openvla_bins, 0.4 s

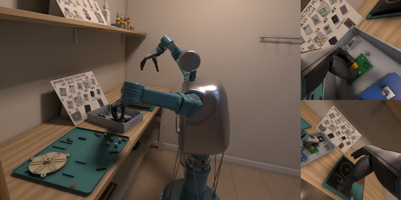R -5 -219 1267, -6 95 32, -96 -14 24, 96, tips 15 -12 123, 21 106 124, 4 106 125. L -210 115 1176, -5 95 31, 88 19 -43, 24, tips 16 -27 125, 24 -66 126, 7 -66 125. Base. Camera 529, 6 -95 -32

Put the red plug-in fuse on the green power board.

128 128 128 128 128 128 255 128 128 128 128 128 128 128 128 128 129 111 122 128 128 128 67 128 128 128 127 131 127 128 128 128 128 128 128
